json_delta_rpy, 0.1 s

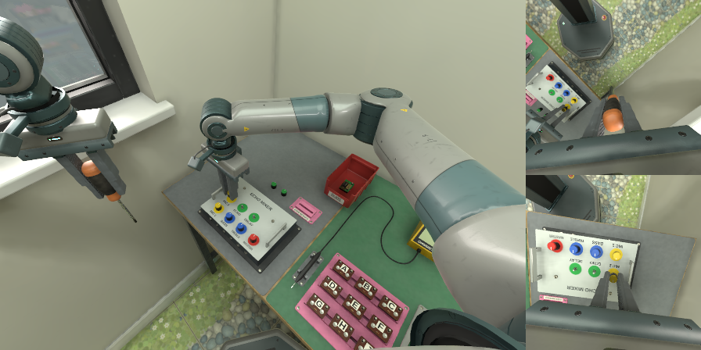R 556 -7 74, 0 0 -100, 82 57 0, 18. L 476 227 255, 1 0 -100, -3 100 0, 29. Base. Head -12 49. Camera 132 -15 629, 64 -14 -75, -21 -98 0

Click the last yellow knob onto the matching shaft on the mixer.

{"right": {"position": {"x": 0.1, "y": -0.1, "z": -1.1}, "grip": 0.00}, "left": {"grip": 0.00}}
